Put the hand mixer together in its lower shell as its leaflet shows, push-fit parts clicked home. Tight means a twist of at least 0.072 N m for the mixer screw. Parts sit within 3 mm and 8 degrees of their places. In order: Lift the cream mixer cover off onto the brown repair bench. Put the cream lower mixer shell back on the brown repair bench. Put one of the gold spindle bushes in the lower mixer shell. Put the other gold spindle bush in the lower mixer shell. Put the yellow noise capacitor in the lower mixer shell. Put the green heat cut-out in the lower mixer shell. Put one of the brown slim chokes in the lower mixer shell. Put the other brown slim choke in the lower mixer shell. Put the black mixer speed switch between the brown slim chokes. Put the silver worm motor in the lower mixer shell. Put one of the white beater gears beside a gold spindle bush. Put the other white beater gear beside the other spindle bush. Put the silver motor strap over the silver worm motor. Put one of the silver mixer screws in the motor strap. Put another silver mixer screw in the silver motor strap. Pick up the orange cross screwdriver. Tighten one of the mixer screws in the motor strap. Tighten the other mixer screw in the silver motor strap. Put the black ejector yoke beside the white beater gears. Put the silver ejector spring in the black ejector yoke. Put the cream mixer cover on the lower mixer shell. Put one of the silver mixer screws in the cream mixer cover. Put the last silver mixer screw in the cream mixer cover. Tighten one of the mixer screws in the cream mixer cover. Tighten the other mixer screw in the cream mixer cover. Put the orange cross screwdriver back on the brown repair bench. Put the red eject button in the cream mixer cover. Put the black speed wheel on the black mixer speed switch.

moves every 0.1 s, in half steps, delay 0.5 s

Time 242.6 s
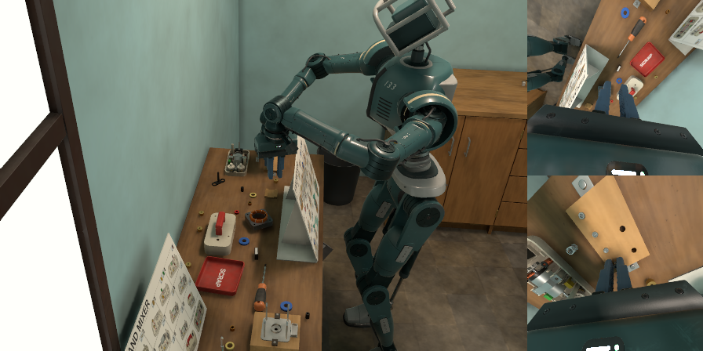C534 R511810721500600500591500459008e560721767 L514728578500600500404500473016e578689543

R462500517501566502500e486498484
R462500517501566502500
R461500515501564502500
R463502516501560502500
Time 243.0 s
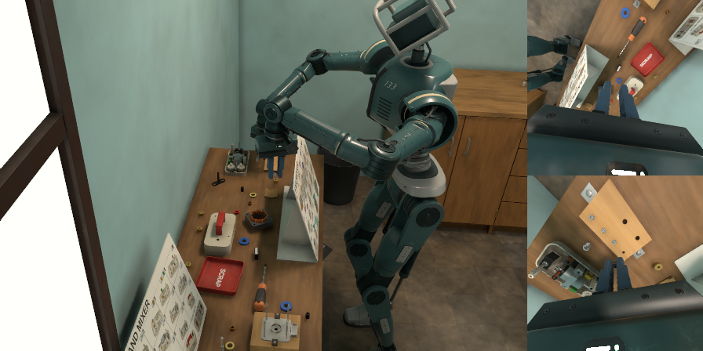C534 R506801723500600500579500438008e560719768 L514727578500600500404500473016e578688543

R465504515501550502500
R471506513501538502500
R480508509500524500500
R487508506500514500500
